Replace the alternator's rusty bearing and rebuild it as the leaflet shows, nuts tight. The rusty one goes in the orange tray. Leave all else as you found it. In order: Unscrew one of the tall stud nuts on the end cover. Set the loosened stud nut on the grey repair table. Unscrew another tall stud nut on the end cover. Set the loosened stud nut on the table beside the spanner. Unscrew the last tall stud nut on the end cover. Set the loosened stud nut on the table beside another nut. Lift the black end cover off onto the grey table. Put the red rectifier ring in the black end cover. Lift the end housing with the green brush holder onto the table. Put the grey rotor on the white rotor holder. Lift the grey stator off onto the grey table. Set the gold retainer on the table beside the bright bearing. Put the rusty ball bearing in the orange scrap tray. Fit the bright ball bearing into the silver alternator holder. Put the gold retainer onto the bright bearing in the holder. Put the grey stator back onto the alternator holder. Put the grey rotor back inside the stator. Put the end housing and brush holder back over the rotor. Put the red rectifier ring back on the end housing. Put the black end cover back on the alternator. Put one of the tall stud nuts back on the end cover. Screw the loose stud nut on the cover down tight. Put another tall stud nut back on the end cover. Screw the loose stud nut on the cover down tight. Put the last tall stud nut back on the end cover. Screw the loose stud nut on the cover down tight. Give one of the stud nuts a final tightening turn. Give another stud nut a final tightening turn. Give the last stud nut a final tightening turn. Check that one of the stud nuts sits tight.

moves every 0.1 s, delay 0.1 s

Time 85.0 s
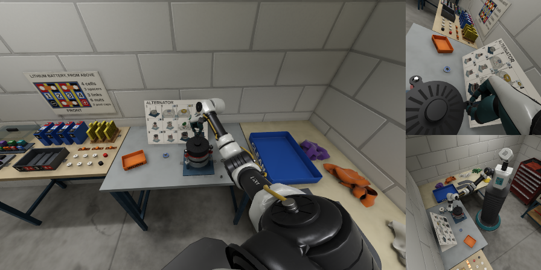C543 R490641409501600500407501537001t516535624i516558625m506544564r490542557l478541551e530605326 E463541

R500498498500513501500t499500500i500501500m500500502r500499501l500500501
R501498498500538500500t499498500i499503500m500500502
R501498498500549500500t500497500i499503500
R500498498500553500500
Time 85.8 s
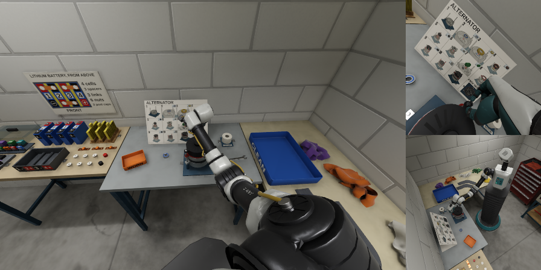C543 R491641409500600500499500600006t516531624i515561625m506544566r490541558l478541552e520618314 E463541

R500498498500560499500t499500500m500501504r500499505l501498504
R500498498500555499500t499505500i500496500m500499507r500500507l501498506
R499498498500544499500
R500497498500525499500t501500500i500496500
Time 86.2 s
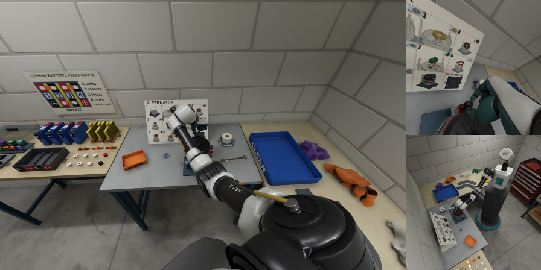C543 R491641409500600500567500575003t514533625i516560625m506544573r490540565l479539559e505610316 E463541

R500497498500501499500t501502500i500499500
R501498498500478499500t501508498i501494498m500500499r500500499l500500499
R501499499499457500500t501513496i502489496m500500497r500500497l500500497
R500498499500445500500t501515495i503486495l501500497
